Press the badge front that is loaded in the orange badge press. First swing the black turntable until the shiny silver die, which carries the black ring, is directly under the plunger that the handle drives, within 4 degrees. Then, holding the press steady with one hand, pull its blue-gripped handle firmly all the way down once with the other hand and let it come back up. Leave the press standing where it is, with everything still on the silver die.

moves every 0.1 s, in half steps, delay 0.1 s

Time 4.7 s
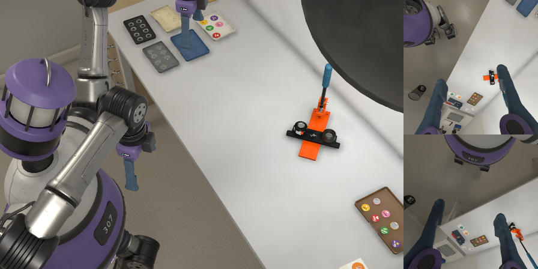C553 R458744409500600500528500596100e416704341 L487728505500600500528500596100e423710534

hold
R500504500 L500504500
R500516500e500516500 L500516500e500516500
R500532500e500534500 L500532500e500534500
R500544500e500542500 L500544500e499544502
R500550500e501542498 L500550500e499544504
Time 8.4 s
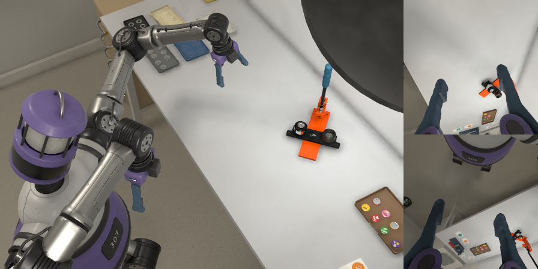C553 R458769409500600500528500596100e416729341 L522821545524597508582475552100e434791562

L541594472537544506500
L539582465539544507500e551546484
Re501496498 L538570456540546506500e552538479
L542556449541548504500e551528478
L543538442541550501500e555520473
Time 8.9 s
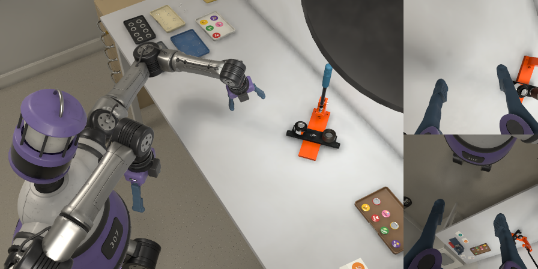C553 R458769409500600500528500596100e416729341 L532839535527591531595470506100e449803557

L541528438543550500500e550514472
L539516436541548498500e550508469
L536508434539546497500e545504470
L535500432539544494500e541500472
L532494435539542494500e539496470
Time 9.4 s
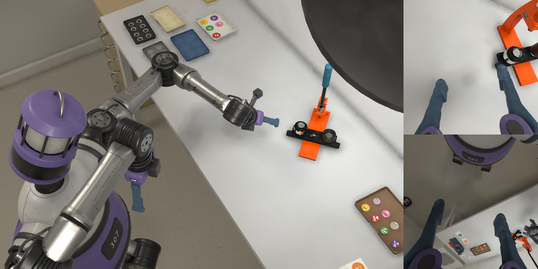C553 R457769409500600500528500596100e416729341 L544843515549572549583479448100e462805549

L530488438538538493500e536494470
Re499504502 L523484443533534492500e531488474
L519484448529530494500e525484480
L515482455527526494500e521486481
L513484461521522494500e516488485
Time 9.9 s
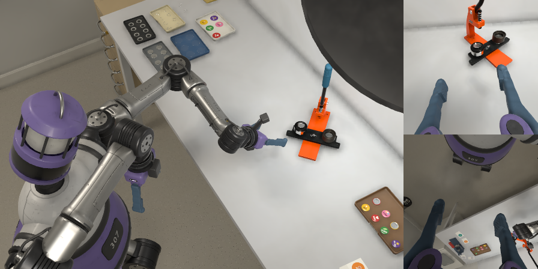C553 R458769408500600500528500596100e416730342 L549839502567555551564493424100e471802542

L509488468518516494500e513492488
L504490477514512496500
L502494486510508498500
L502498494
hold
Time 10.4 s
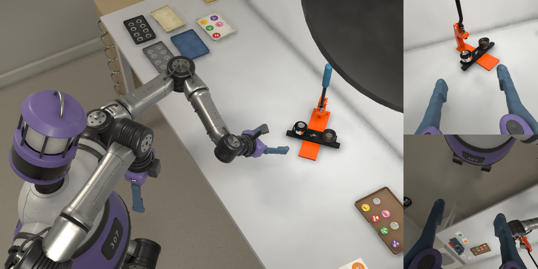C553 R458769409500600500528500596100e416729341 L551836496573547550556500417100e473801539

L500500500
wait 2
L508510507500500500460
L515522513500500500460
L521530518500500500460
L525532519
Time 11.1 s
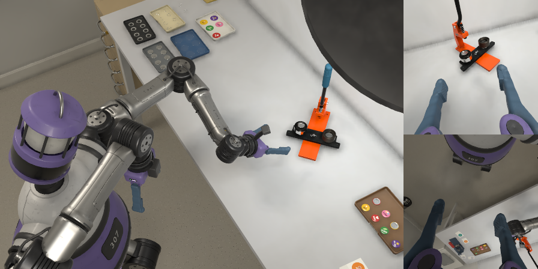C553 R458769409500600500528500596100e416729341 L553840498573547550556500417094e473802539

L525534519500500500460
L525534519500500500460
L524534521500502500460
L524534521500502500460
L524532521500500500469
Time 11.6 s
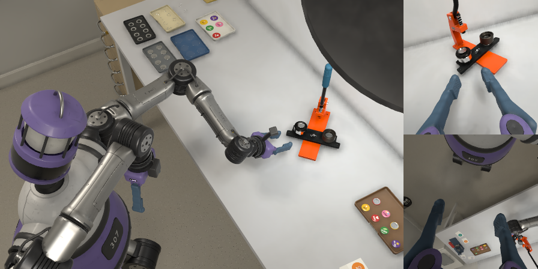C553 R457769409500600500528500596100e416729341 L561850504573547549556500417014e473805539

L526530522
L524520534498502499500
L519510545498504499500
L514504551500510500500e471492530
L512500553501516498500e463488537
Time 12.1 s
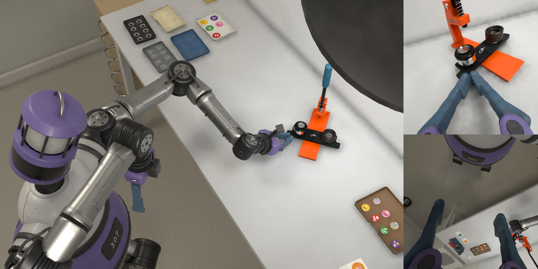C553 R457769409500600500528500596100e416729341 L566855513574547548554500416000e470806542

L515498553500520497500e460492537
L519498551501522498500e465492531
L527498548501522498500
L534498543501520496500
L539498537501520496500
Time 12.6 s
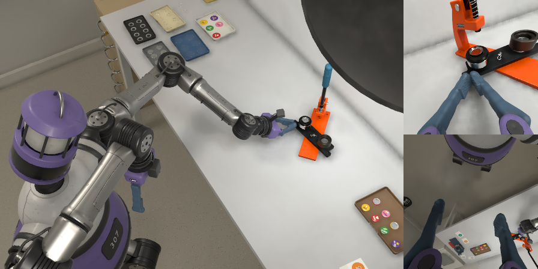C553 R458769408500600500528500596100e416729341 L572854527583545533537500407000e462804549

L543498532501522498500
L547500525501520498500
L548500518500518497500
L539500507498516499500
L527498502498510499500
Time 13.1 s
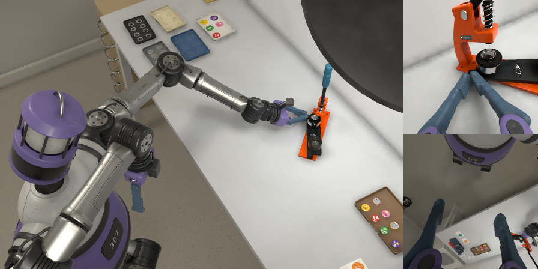C553 R458769409500600500528500596100e416729342 L584854534589543517519500402000e464804548

L521498500500508497500
L516498500501506498500
L500494503501504498500
L486488507501504496510
L473484513501508493507
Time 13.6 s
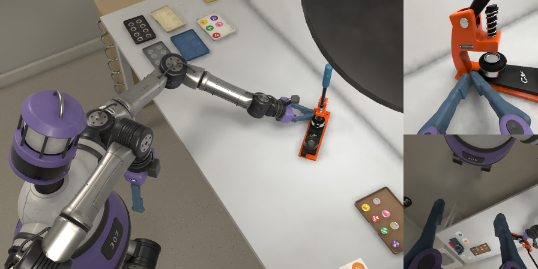C553 R458769409500600500528500596100e416729341 L587853535591541511512500401000e463804548

L470480519501514490516
L486486519499522492500
L504494517498528493517
L512494516498530493500
L510496516500532494528
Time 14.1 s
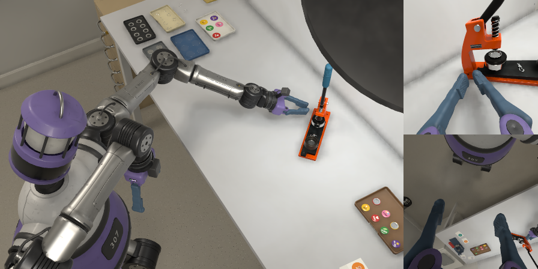C553 R458769408500600500528500596100e416729341 L584849540594534491491500400025e457805552

L510496516500532494500
L511496515498530496508
L511496512498526496500
L506498511500522497500
L503500505500512497500
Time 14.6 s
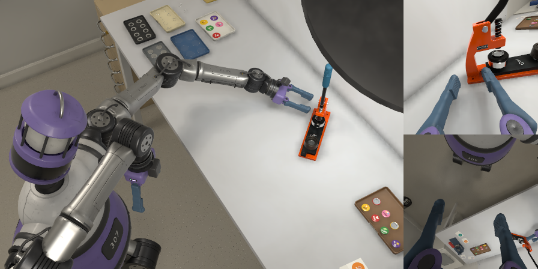C553 R458769409500600500528500596100e416729341 L587849544589530466465500406046e462808548

hold
hold
hold
L508500497
L519500493
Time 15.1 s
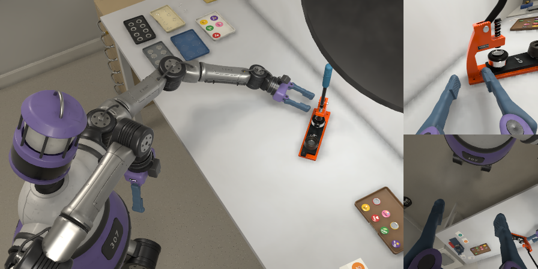C553 R457769409500600500528500596100e416729341 L588848544589529465464500407046e464809547

L529502485
L534502485
L536502486
R500502503 L536504486
R501504511507500501500 L532504488500500500500
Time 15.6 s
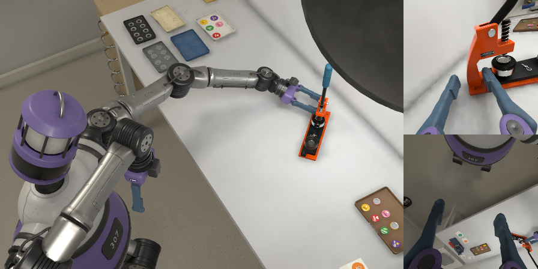C553 R458769409500600500528500596100e416729342 L596849541589529465463500407046e474812537

R503506524513498503500 L522502490500500500460
R505510544520496504500 L509500492500500500460
R506514563530496505496 L502500494500500500460
R506512582542498507500e532522493 L500500497500500500460
R507508596550500509494e535528493 L498500499500500500472
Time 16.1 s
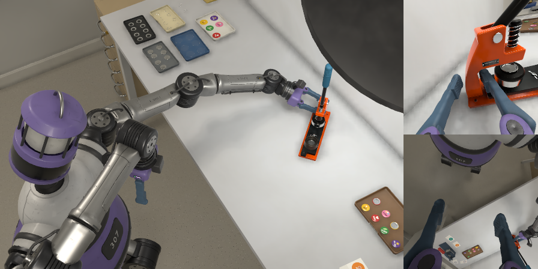C553 R458771420496598520526482595097e423733341 L600849538589529464463500407028e477813532

R507500602556502512500e541534493 L498500499500500500500
R509490600558506513500
R512480593556510514500
R516472588555512516495 L498500496
R520466581555516516500e535538496 L495500490
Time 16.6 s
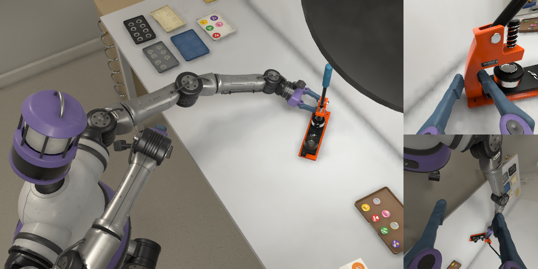C553 R461769447488575565536442573090e434744340 L600849538589529464463500407028e477813533

R525462572554518517500 L491500479500502500500
R533456560551522518500 L483500464500506500500
R543456551550524519496 L479500450497508500500
R548456542547528522500 L472502438497512500500
R555458532546530524500 L467502429497514500500
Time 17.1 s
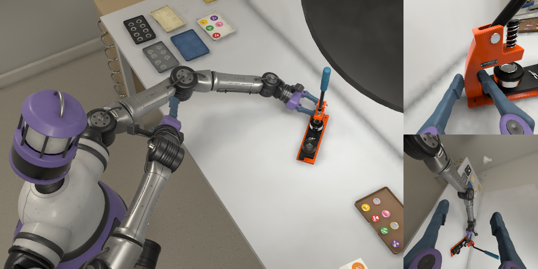C553 R472757466496530595561425526085e443754341 L596849530588529463461501408028e471810541

R563464522543532524500 L462502422499514502500
R569472512540534527496 L460502421499514502500
R575482502537536527500 L457502421499514502500
R579490494533538529497 L456504422497514500500
R578500486529540531500 L455504421497516500500
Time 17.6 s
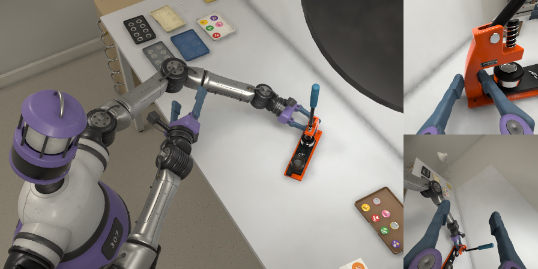C553 R489750469521500598578440483078e447761342 L587849513585529456454501411028e463809547

R581512480528540532500 L453504423497516503500
R582526473525540532500 L451504423497514503500e488490511
R580538466521542534496e495486512 L449504424497514503500
R572548459517542536500e490478515 L448506426497516503500
R566560457513542537500e489474519 L448506429499516502500
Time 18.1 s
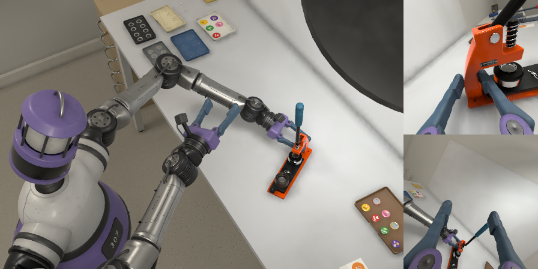C553 R511757462558491581577474442074e446759345 L575849494580529448445501416028e459807551

R559570456507540538500 L448506431499514502500
R551576457505538536497 L449506434497512503500
R537570461504532532500 L453506444497512503500
R523560467500526527500 L461506453497512503500
R514544475499518520500 L469506465
